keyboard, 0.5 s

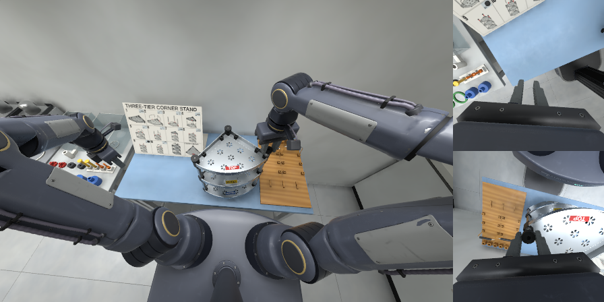R 145 431 291, 1 100 0, -97 1 -23, 28. L -446 554 304, 0 100 0, 82 0 -57, 20. Base. Camera 785, 0 83 55, 100 0 0

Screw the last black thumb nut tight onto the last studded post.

R> f15 w1 x28
